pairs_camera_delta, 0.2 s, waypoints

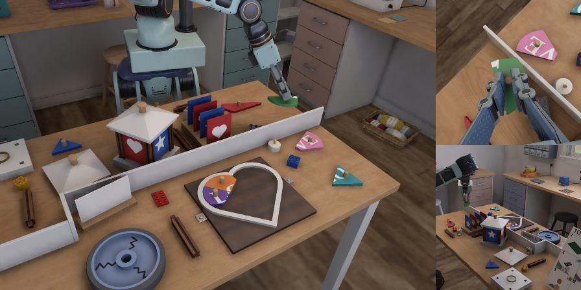R 207 -163 1094, 46 71 53, -1 61 -79, 12. Base. Camera 674, 4 -79 -62

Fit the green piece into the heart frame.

position x=-12 y=+9 z=-17 rotation rx=-0.4 ry=+7.9 rz=+6.2 grip=-12 | base forward=+0 left=+0 turn_left=+0.0
